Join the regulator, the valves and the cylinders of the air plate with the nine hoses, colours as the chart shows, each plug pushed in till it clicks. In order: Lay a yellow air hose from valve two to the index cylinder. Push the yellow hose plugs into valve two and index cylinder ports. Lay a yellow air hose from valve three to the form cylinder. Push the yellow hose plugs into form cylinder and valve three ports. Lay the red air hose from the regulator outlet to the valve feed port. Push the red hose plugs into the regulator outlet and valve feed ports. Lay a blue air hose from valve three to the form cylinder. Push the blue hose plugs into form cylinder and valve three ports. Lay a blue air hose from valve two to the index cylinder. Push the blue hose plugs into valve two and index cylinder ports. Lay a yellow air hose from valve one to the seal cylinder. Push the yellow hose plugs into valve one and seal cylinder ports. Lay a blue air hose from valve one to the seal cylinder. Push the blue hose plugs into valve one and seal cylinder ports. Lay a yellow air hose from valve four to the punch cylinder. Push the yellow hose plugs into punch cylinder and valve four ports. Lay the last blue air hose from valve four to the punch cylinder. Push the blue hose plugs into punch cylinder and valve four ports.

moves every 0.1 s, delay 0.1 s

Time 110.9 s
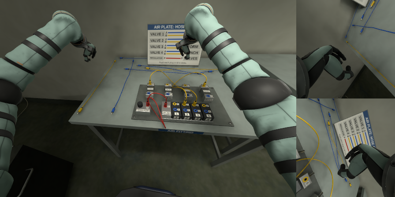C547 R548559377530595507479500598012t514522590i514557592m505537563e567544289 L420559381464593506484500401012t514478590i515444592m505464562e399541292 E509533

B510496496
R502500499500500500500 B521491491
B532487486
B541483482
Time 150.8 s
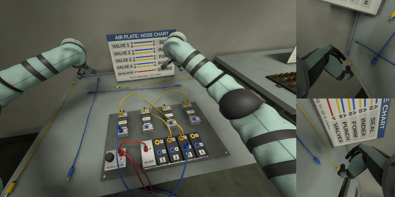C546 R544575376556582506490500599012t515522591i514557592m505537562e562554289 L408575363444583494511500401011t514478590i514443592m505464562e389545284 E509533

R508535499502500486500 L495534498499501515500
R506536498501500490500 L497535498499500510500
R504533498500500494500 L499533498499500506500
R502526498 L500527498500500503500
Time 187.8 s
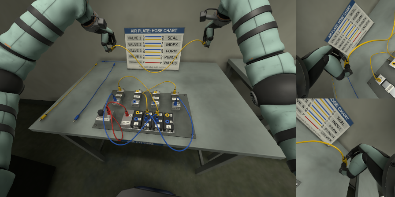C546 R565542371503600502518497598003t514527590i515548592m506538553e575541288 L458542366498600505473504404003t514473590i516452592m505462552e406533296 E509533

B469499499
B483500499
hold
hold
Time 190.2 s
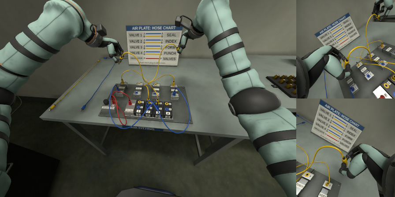C546 R533549371468594511521496598003t515527590i516548592m506538553e567553289 L471549352536593495477504403003t516473590i515452592m505462552e396541290 E509533

R451509498504500517500t501509496i501491495 L521510475495499481500t501487493i502512492
R451509499504501517500t501511495i502490494 L521510475495499481500i501513491
R451509499504501517500t501512494i502489493e490511498 L520512476495499482500t502486494i500514491
R451510498504500517500t502513493i503487492e498505499 L519521478495499483500
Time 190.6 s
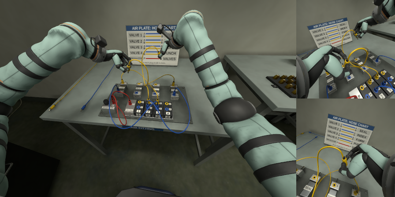C546 R510553372446582516523496597003t515527590i515548592m506538553e559561289 L481554341560579489480502402002t515472590i517452592m505462552e391548286 E509533

R453512498504500517500e499503499 L517530481496499485500t502488495i502512493
R459520499504501516500t502513494i500486492e497507499 L511538487497500490500t501492497i501508495
R467529499503501513500e494515497 L505542493t501494498i501507496
R480538499502500508500 L502540497500500499500
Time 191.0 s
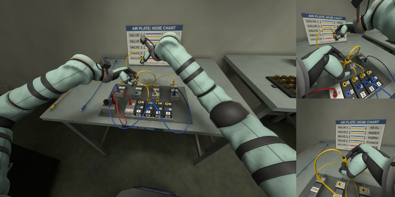C546 R488560372428566521525497597002t515528590i516548592m506538553e558564288 L488567334576564486481500402002t515472590i515452592m505462552e388559282 E509533

R493542499t502512495i502488493 L501533499
R500538498t502507497i501492496 L501526499
R502531498t502506497i501494496 L501521499
R501525498 L501511498
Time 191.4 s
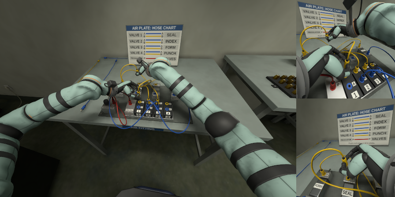C546 R483577372423560522526497597002t515528590i515548592m506538553e557574285 L488582333577563485481500402003t516473591i515452592m505462552e387569279 E509533

R501520498i500493496
R501511498 L501499499
hold
L501498499
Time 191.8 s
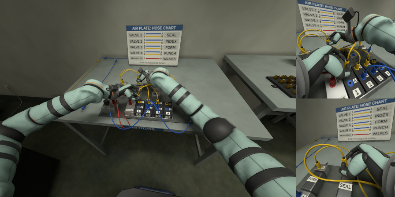C546 R483586372423560522526497597003t515527590i515548592m506538553e557579283 L488586333576563485481500402003t516473591i515452592m505462552e387571279 E509533

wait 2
R501498499
hold
R501501498503500503500 L500501497502500495500
R501503497505500505500 L500503496505500491500
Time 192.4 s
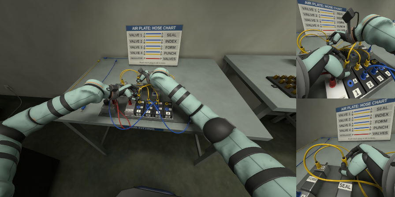C546 R483587372423560522526497597003t516527590i515548592m506538553e557579283 L488586333576563485481500402003t516473591i515452592m505462552e388571279 E509533

R501503497504500504500 L500504497
R501503498 L501504499501500498500
R501504498 L502504499
R501504499 L501504499
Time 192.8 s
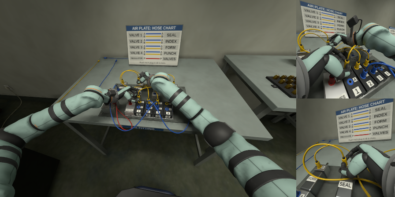C546 R483588372421555525526493596003t516527590i515548592m506538553e558583282 L488588333581557488482506402003t516473591i515452592m505462552e387576276 E509533

R501503499 L501504499t500493497
R501503498 L501504498
L501502498
R501500499t500507497 Lt500491496i502509496
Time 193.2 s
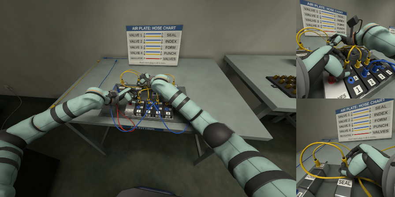C546 R483591372421555525526493596003t516527590i515548592m506538553e558584281 L488590333581557488482506402003t516473591i515452592m505462552e387577275 E509533

R501500499t500509497i502491495 Lt500490495i502510494
Rt500510496i502490494 Lt500489495i502511494
Rt500511495i502489493 Lt501487494i502513493
Rt500512494i502487492 Lt501486493i502514492
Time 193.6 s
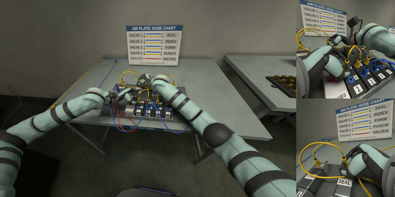C546 R483591372421555525526493596002t516528590i516548592m506538553e558584282 L488590333581557488482506402003t515473591i516452592m505462552e387577275 E509533

Rt501514493i502486491 Lt501485492i502514491
hold
hold
hold
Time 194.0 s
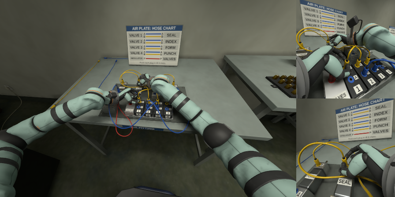C546 R483591372421555525526493596002t515528590i517547592m506538553e558584282 L488590333581557488482506402003t515473591i515452592m505462552e387577276 E509533

hold
hold
hold
R501502499 L501503499
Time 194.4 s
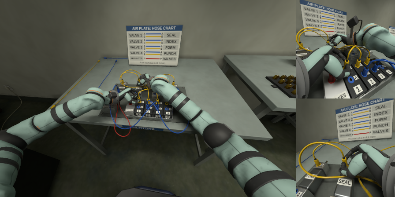C546 R483591372421555525526493596002t515528590i516547592m506538553e558584282 L488590333582557488482506402003t515473591i515452592m505462552e387577275 E509533

R501504500 L501505499
R501505500 L502506500
R501506500 L502507500
R501505501 L501506500
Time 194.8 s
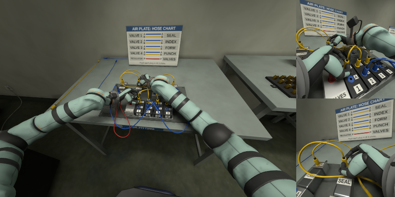C546 R483592372420555525526493596002t516528590i516547592m506538553e557584282 L488591334582557488482506402002t516472590i515452592m505462552e387578276 E509533

hold
hold
R501503500
hold
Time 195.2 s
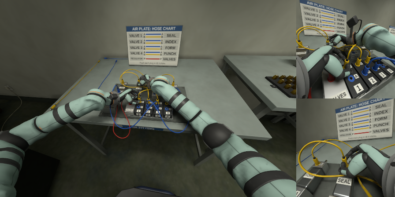C546 R483593373420555525526493596002t516528590i516547592m506538553e557584282 L488592334581557488482506402002t516472590i515452592m505462552e387578276 E509533

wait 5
R501501500t499512495i501488493 L501501500
R501499500t500505498i501495497 L501499500t500488494i502511493m500500502
Rt500499500i499500500 Lt499495498i501503497m500500505
R501498499i499501500 L501498500t499501500i499496499m500501508
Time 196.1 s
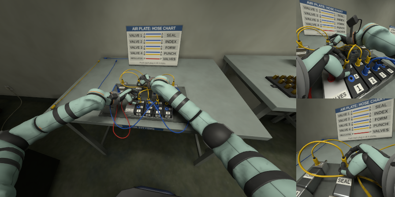C546 R483592373421555525526493596002t516527590i517547592m506538553e557584282 L488592334581557488482505402002t516472590i516453592m505462553e387578276 E509533

R501495499500500499500t500499500i500502500 L501495499t499502500i498494500m500501507
R501492499500500498500t500498500i500502500 L501492499t498502500i498495500
R500489498500500498500t500498500i500502500 L501490499m500500502
R500488498499500498500t500498500e501490505 L501490498t499501500i499499500
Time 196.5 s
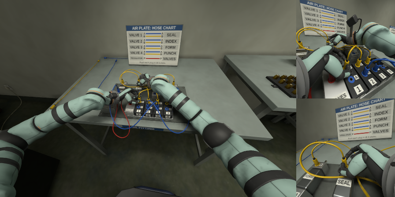C546 R483591372421557525526493596006t517525590i517550592m506538553e557583282 L488590333581557488482505402006t515474590i515447592m505463561e387577275 E509533

R501489498t499500500i499503500m500499502e501490505 L501491498m500500501
R501492498t499502500m500500505 L501493499
R501495498500500499500t499502500m500500505 L501495499t500499500
Rt499501500i499501500m500500505 Lt501499500
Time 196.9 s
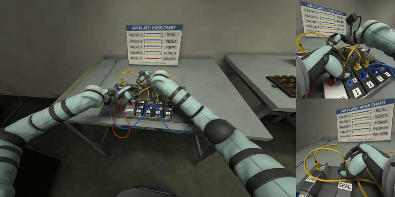C546 R483587372423558525526493596008t516524590i516553592m506537555e558580283 L488587333582557488482506402008t514475590i515446592m505464562e387575276 E509533

Rm500500504
Rm500500504
hold
R501498499
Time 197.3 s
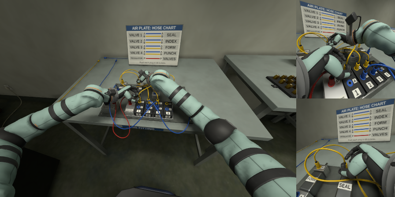C546 R483587372423559525526493596007t515525590i515554592m506537561e558580283 L488587333582557488482506402007t515474590i515446592m505464562e387575276 E509533

hold
hold
R500499498
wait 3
L502499499
hold
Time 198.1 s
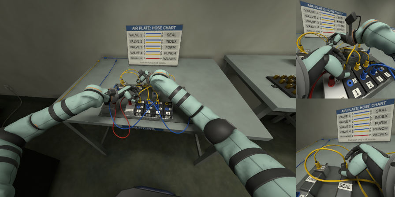C546 R483587372423559524526493596007t515525590i515554592m506537562e558580283 L488587333582557488482505402007t515474590i515446592m505464562e387575276 E509533

hold
hold
R502498498t500504500i501494500 L500499498t500496500i501505500
hold
Ri501494499 L501499499i501505500
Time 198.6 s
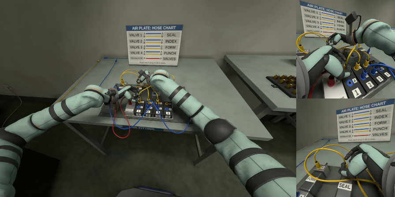C546 R483587372423559525526493596004t515527590i515551592m506537562e558580283 L489587333582557488482505402004t515473590i515448592m505464562e387575276 E509533

Rt500503500i501494499 Li501505500
Ri500495500 Lt500498500i500505500
Rt499503500i500495500 Lt500498500i500505500
Rt500501499i500498499 Lt500500499i500502499
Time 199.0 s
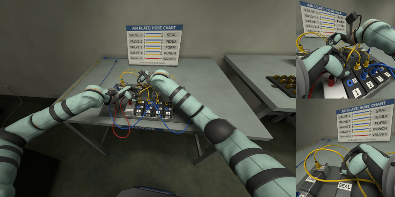C546 R483587372423559525526493596000t515529591i516545592m506537562e558580283 L489587333582557488482505402000t515470591i516454592m505464562e387575276 E509533

Rt500505497i501495497m500500498 L501499498t500496498i501505497m500500498
R501501498t501509495i502492494m500500497 L501500498t500493497i501507496m500500497
R501502498 L500502498
R502504498m500500497 L500504499t501492497i502507496m500500497
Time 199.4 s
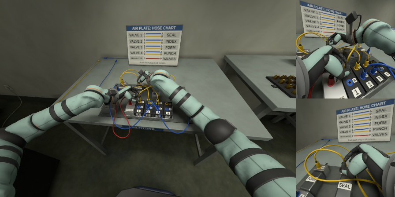C546 R483587372423559525526493596000t515529591i516544592m506537560e558580283 L489587333582557488482506402000t515470590i516456592m506463560e387576276 E509533

R501506500 L501506500
R501508501i502492496m500500497 L501508501m500500497
R501509502 L501509502t499493497
R501511502 L502511502i497506497m500500497
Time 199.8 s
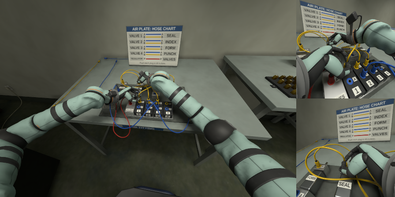C546 R483588373423559525525493596000t516530590i516545591m506537557e558581284 L489588334582556488481506402000t517469590i521456591m506463557e387577277 E509533

R501514503499500500500m500500498 L502513503
R501516503 L501514503
R501516503 L501514504i498509495m500499498
R502513503m500500498
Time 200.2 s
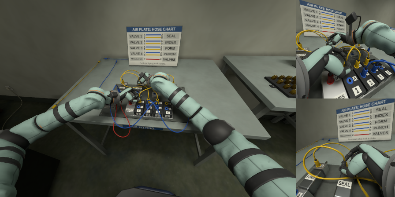C546 R483590374422558525525493597000t517531589i516545591m506537555e557581285 L489590335582556488481506402000t520467588i519454592m506463555e388578278 E509533

hold
hold
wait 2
R502505502t499506498i501493497 L501504503t497497500i499508496
R502498502t498502499i500499499m500500504 L501498503t496501501i498503497m500501504
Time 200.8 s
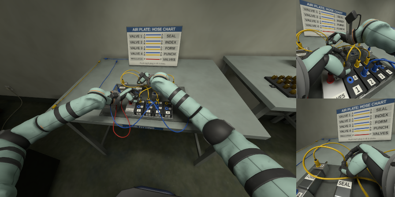C546 R483590374423558525525492597000t517531589i516545591m506537553e557581285 L489591336582556488481507402000t520467588i518454592m506462553e388579278 E509533

R502497502t498496501i499507501m500499508 L501498503t495506502i497494499m500500505
R503496500t498495501i499509501m499500507 L499498501t496506502i498491500m500502507
R510492494t498495501i498509501m499500505 L490493499t495505502i498491501m500500506
R517485489i499504500 L482485498i499496501
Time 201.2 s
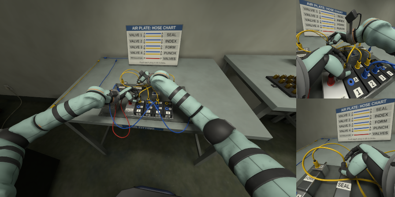C546 R483588373423559524525494596004t516527590i516550591m506536560e557580283 L489589334581557488482506402003t518473589i516450591m506463558e387577276 E509533

R521472488t499499500 L478471498t496502501
R523462490501499499500t500498500i500503500 L478461498501500502500t499503500i500497500
R529463493502496494500t500498500 L479458498501500508500
R535471495503493490500t500498500e529477504 L480461498501500513500t501501500
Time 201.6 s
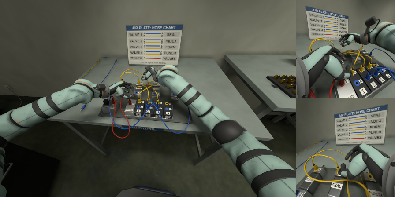C546 R492578369423559525525493596009t514524591i515555592m505537562e566580283 L480579334581558489482506402010t513477591i515445592m506463562e381565272 E509533

R537481497503492487500 L483469498502499516500
R536489498503491485500 L486476497502499518500
R535493498504490485500 L486479496502499519500
R535494498504490485500 L486479496502499519500
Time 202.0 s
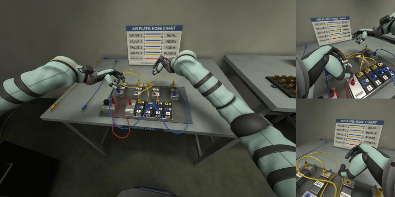C546 R507570368433572519512485598012t514522591i515557592m505537562e578572284 L471566334566575491482504402012t514478591i515443592m506463562e378549272 E509533

R535493498504491485500 L486479496502499519500
R535493498504491484500 L487479496502499519500
R534494498504491484500 L487479496502499519500
R535494498504491485500 L487480496502499519500
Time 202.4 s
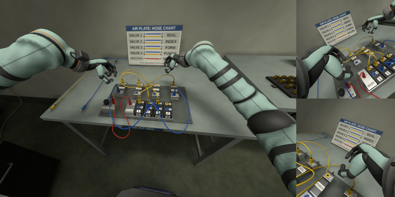C546 R523568367449585516493478597012t514522591i515557592m505537562e587566282 L464557333542591495483502402012t514478591i515443592m506463562e380539273 E509533

R534494498504490485500 L487480496502499519500
R534494498504490484500 L487480496502499519500
R534494498504491484500 L487481496502499518500
R534494498504491485500 L488483496502499517500
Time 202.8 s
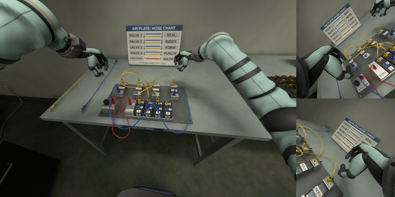C546 R538566367468594516474475593012t514522591i515557592m505537562e593561280 L456549331515599498484501401012t514478591i515443592m506463562e384532276 E509533

R534494498504491485500 L491487497502499514500
R534494497504491484500 L494490498502500510500
R534494497504491484500 L497494498501500505500
R534494497504491485500
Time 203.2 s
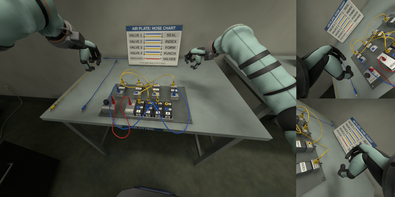C546 R554564366488598519455478587012t514522591i515557592m505537562e598557278 L451544331494600501485500401012t514478591i515443592m506463562e387527278 E509533

R533494497504491485500
R533494498504491484500 L500499499
R534495498504490484500
R533495497504490485500
